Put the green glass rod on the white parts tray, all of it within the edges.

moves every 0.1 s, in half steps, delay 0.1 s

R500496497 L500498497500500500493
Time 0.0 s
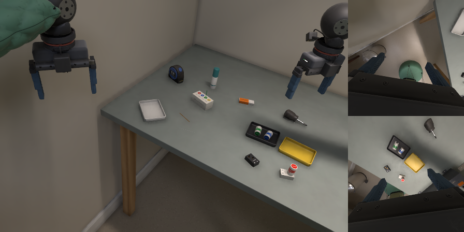C540 R608609416500600500594500533110e722572364 L445606390500600500594500533110e386568279

L507498502502502499500
R499496498 L515500511504506499486
L532504524508512497500
L549506536511518495492
L564508550515526494500
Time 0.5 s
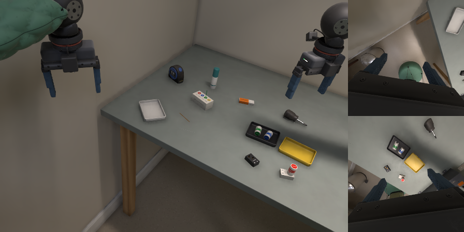C540 R608609416500600500594500533110e722572364 L451607394502600504596497526088e387569282

L578510559520530493493e528512561
L585512564520532493500e531514566
L586510566521532492493e534518567
L585512564521532492500e536522566
L585514564521532492492e536532566
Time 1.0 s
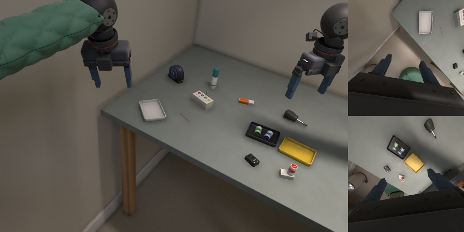C540 R608609416500600500594500533110e722572364 L472611411511598519599489497074e393572296

R498496497 L585514564520532490500e539534566
L585516564520532490493e542532564
L586516566521532492500e545536564
L583514566521532492493e547538564
L585516564521534492500e548542562
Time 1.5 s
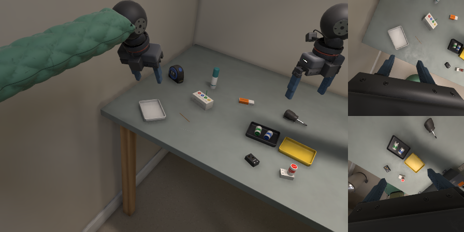C540 R608609416500600500594500533110e722572364 L496615430526592530592486464052e403579313

Re493504508 L582522561521532492493e551548562
L583520563521532492500e555550561
L583524563521532492492e558550559
L583522563520532490500e564548557
L582528561520532490493e566556556
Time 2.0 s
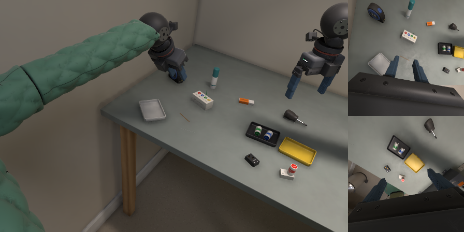C540 R608609416500600500594500533110e722572364 L519622448543583536575489435037e416589328

L581528560521530492500
L572538554520528493500
L560530545517526493500
L549532533515522494500
L534524522512514496500
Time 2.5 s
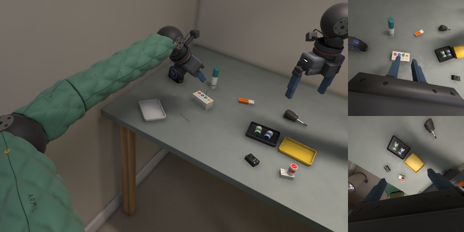C540 R608609416500600500594500533110e722573364 L539631464558574535554497416030e432603341

L519518513508508497500e535528517
L509508506503504498500e522512509
L504502499502502499500e515508507
Le515514507
hold
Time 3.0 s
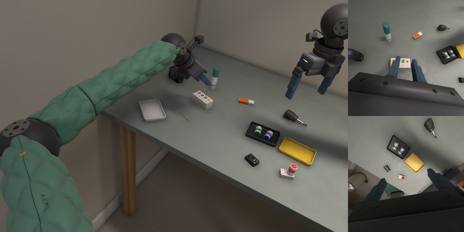C540 R608609416500600500594500533110e722572364 L543635467562571534549500413030e438608344

L498496497500500500497
L499502498
L503508500
L508522504500500500496
L510534507500500500492
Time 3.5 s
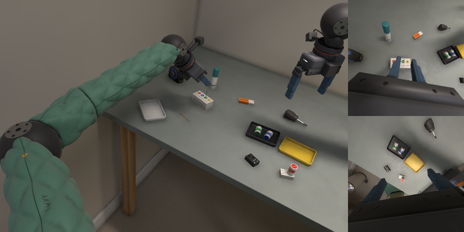C540 R608609416500600500594500533110e722572364 L544637468562571534548500413023e438609344

L513540508e528524511
L514540505500500500497
L510532503
L507526502
L504518502
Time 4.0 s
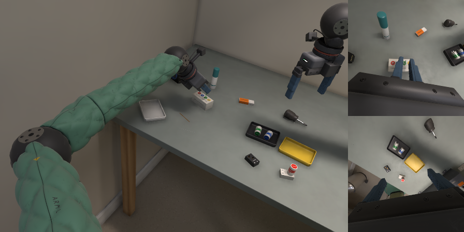C540 R608609416500600500594500533110e722572364 L547648470562571534548499412016e442614345

L503512500
L502504499
hold
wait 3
L499496496
L498494494
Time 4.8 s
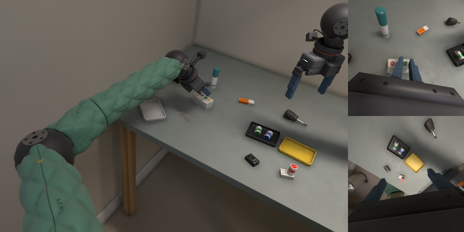C540 R608609416500600500594500533110e722572364 L548651470562571534548500412016e444616346

L498492494
hold
hold
hold
L500500500502500499497
hold
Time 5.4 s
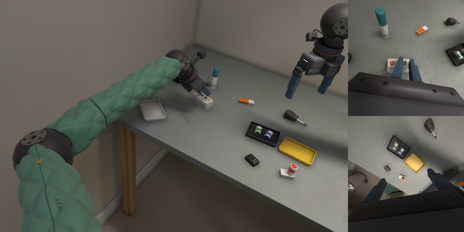C540 R608609416500600500594500533110e722572364 L548650470562571534548500412016e443616346

L500498500
L499496498500500500487
hold
hold
hold
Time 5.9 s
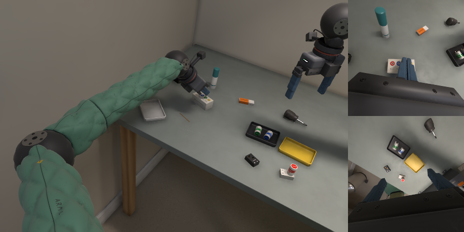C540 R608609416500600500594500533110e722572364 L548651470562571534548500412000e443617346

L499486498
L499472498
L500462497
L498460497500500503500e509476508
L488454494499502508500
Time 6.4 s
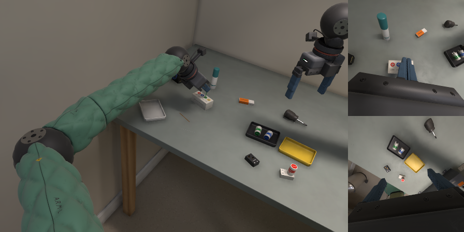C540 R608609416500600500594500533110e722572364 L548647470562570534548500412000e443615346

L477452489496504515500
L465466483493508525500
L456476480492510533500
L452484478492510536500
L449488478492512536500e518448514
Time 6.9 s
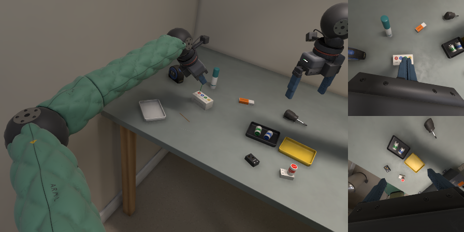C540 R608609416500600500594500533110e722572364 L541637468550582528543504410000e442601347

Re493504508 L451494477492512536500e518452511
L452496478492512536500e519456513
L450500480492510536500e521466512
Re493500508 L450496480492510536500e524462512
L451504477490512537500e527468513
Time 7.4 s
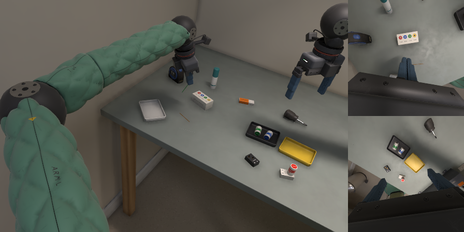C540 R608609416500600500594500533110e722571364 L527636462522596517531509405000e443587348

L451510477491512539500e527476513
L453506480492510536500e525476511
L453510480492510536500e531478515
L453514480492512536500
L456516480492510536500
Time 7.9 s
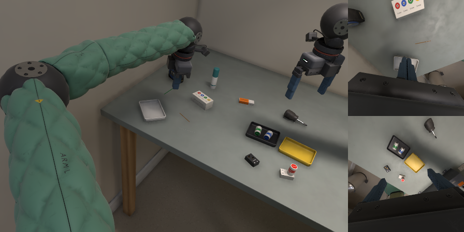C540 R608609416500600500594500533110e722572364 L514640457489599507517509402000e446577349

L459524481492510536500
L463524483492512536500
L467526485492512536500
L471530487494510532500e539502519
L478528491495508526500
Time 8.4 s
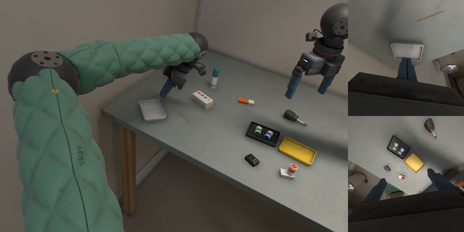C540 R608609416500600500594500533110e722572364 L503647452457590502504505400000e450573352

L485520493495506521500
L491514494496504515500
L495508496499502508500
hold
L499498496500500503500
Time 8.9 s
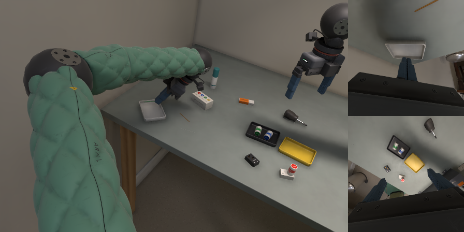C540 R608609416500600500594500533110e722572364 L500653451442581501498501400000e455573354

hold
L500496497500500500500
L499498498
L497504500
L497514500
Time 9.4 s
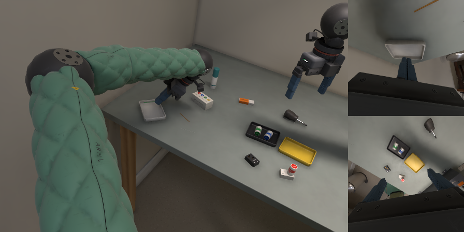C540 R608609416500600500594500533110e722572364 L500653451441581501498500400000e456573354

L498524501
L500530500
L499526498
L499520498
L499512498
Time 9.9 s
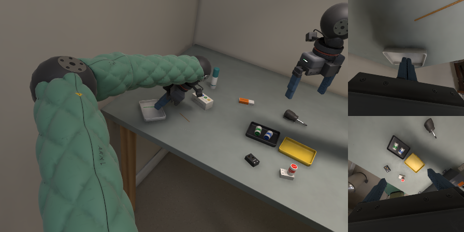C540 R608609416500600500594500533110e722572364 L500660451441581501498500400000e457577355

L499508498
hold
hold
hold
L499498496500500500514
Le514508505
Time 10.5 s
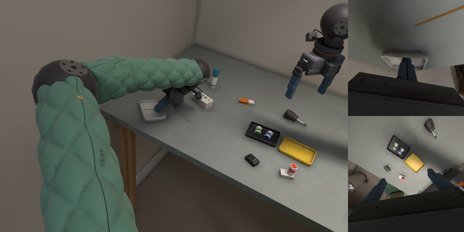C540 R608609416500600500594500533110e722572364 L500662452441581501498500400000e457579355

hold
hold
L500490497
L502480499
L509462498
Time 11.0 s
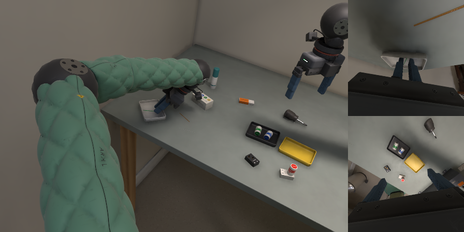C540 R608609416500600500594500533110e722572364 L500662451441581501498500400014e457578355

L519446496
L532434496e532474509
L546432496
L552438496
L545452497
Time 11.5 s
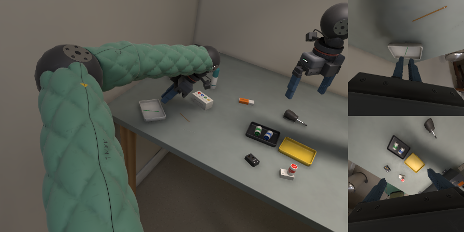C540 R608609416500600500594500533110e722572364 L507648451441581501498500400014e461570356

L535466497
L522478496
L510486497
L503492498
hold
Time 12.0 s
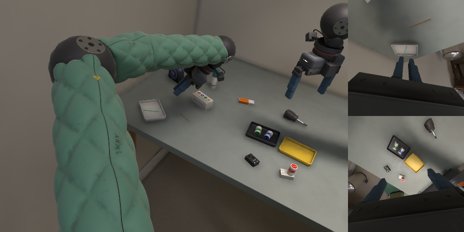C540 R608609416500600500594500533110e722572364 L516640451441581501498500400014e466567357

hold
hold
hold
hold
hold
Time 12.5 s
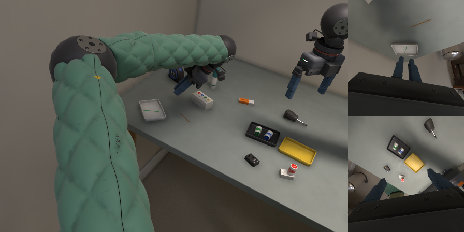C540 R608609416500600500594500533110e722572364 L516640451441581501498500400014e466567357

hold
hold
hold
hold
hold
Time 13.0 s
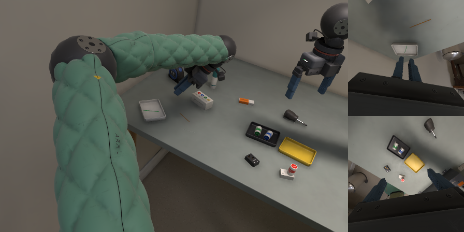C540 R608609416500600500594500533110e722572364 L516640451441581501498500400014e466567357

done
